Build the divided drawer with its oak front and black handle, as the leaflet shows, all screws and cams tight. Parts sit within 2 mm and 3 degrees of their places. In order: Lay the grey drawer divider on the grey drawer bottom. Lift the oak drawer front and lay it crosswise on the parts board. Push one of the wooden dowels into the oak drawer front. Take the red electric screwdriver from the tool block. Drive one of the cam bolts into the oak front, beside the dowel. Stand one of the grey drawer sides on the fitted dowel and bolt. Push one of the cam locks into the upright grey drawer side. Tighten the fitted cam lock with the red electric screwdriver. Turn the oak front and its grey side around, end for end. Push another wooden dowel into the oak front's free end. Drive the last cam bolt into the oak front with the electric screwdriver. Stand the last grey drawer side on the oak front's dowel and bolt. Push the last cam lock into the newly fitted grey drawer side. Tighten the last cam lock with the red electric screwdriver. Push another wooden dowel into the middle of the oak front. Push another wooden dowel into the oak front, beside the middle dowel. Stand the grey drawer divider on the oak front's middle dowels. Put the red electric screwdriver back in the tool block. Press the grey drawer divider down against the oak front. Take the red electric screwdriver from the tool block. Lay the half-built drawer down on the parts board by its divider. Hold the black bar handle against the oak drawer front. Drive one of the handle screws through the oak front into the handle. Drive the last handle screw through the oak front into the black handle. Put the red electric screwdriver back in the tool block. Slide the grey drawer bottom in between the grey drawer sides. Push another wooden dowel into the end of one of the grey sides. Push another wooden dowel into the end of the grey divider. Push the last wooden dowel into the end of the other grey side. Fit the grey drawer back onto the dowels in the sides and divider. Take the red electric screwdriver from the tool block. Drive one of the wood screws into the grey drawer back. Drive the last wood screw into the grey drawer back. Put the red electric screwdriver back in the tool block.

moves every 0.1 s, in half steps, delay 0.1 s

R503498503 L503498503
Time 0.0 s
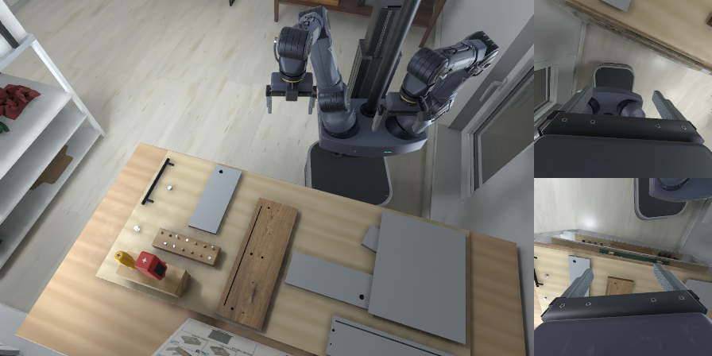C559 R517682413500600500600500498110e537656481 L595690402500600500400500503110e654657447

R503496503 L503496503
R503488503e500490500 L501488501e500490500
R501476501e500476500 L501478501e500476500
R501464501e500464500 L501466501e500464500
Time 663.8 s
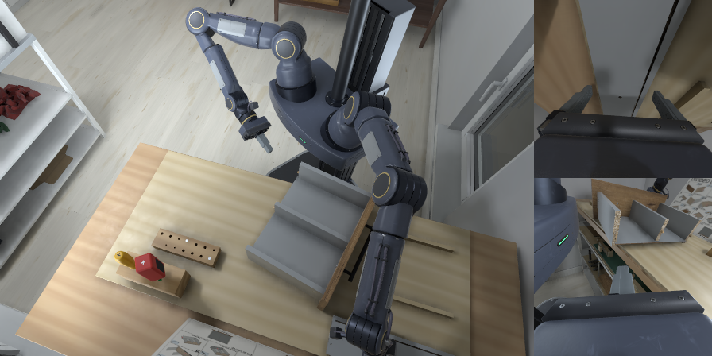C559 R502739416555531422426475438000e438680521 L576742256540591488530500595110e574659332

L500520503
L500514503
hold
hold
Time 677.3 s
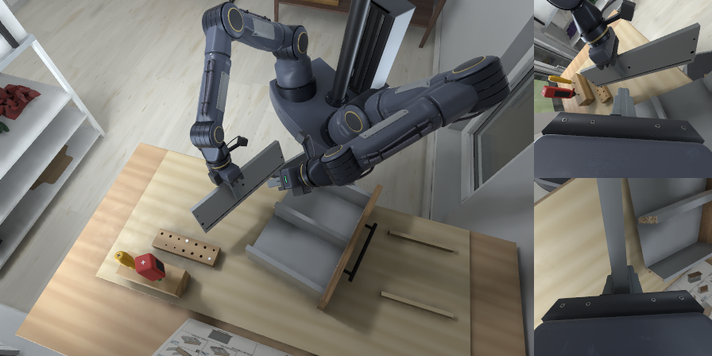C559 R477720360523594474569465437015e470633449 L502686352435573522571549550000e607617371

R552550496521480524500 L529498483525472487500
R551548497521480524500 L527498484523472489500
R548546497518482522500 L529498483523472489500
R542540495515486516500 L529498486523472486500
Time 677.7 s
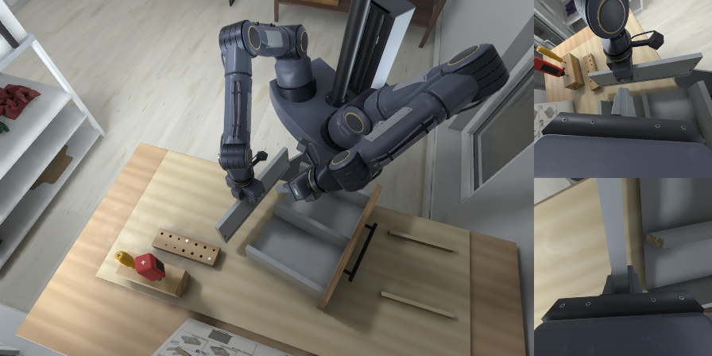C559 R488731358509599491582487444015e482638436 L508686348437575522563532571000e605614375

R536534492511490512500 L528498487523474486500
R532530491506494508500 L527498484523472489500
R529526491 L529500486523472489500
R524520492 L530500487523472489500
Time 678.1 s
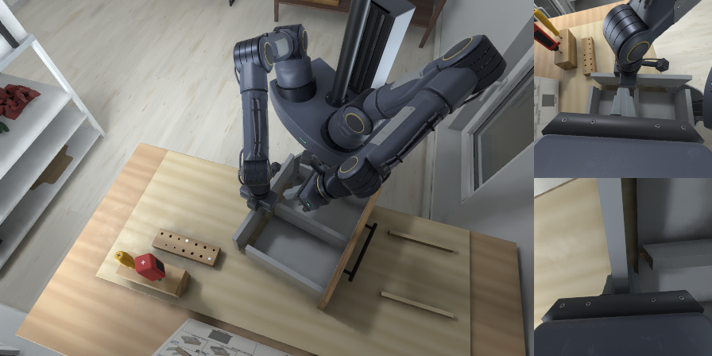C559 R495738356502600498586498449015e491644427 L513686344440577522549513586000e603611378

R514510496 L529500486525472487500
R506502500 L529500486523472489500
L530500487523474489500
L530500487523472489500
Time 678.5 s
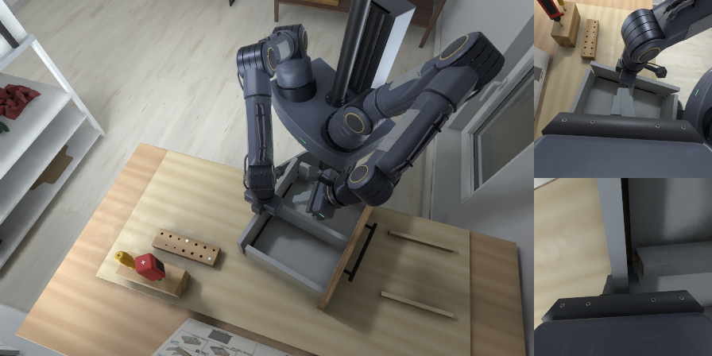C559 R497741354502600498586498449015e493646425 L519687340442578524531494595000e602610379

L530502487523472489500
L530502487523472489500
L530502487523472489500
L530502487522472487500
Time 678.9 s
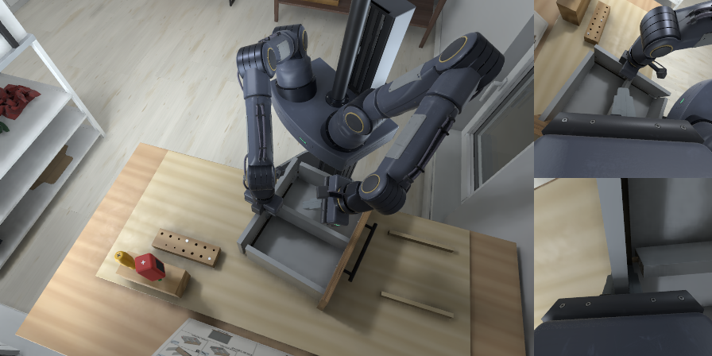C559 R497741354502600498586497449015e493646425 L525687336444579526510475596000e601610379

L529502488523472489500
L526502489522474490500
L519500493514482494500
hold
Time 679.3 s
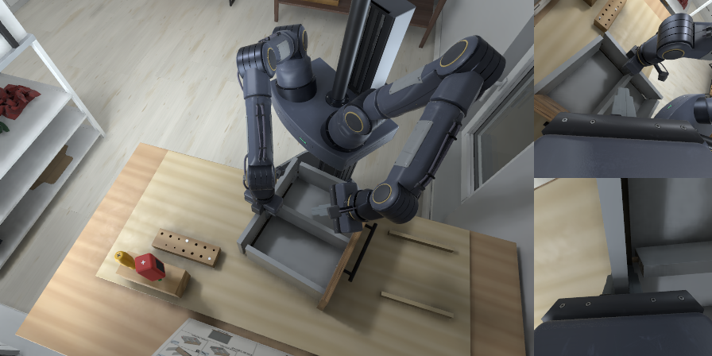C559 R497741354502600498586497449015e493646425 L531688333445579528489460591000e602611378

hold
hold
hold
R500496503500500500500
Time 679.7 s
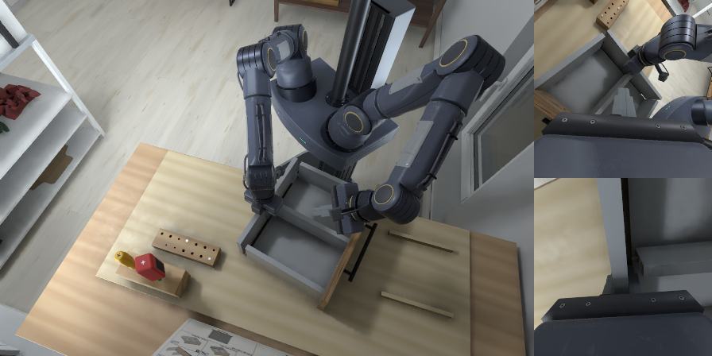C559 R497741354502600498586497449015e493646425 L531688333445579527487460591000e602611378

L506500500505494497500
L518502495514484494500
L526504489521474492500
L530504487523470489500
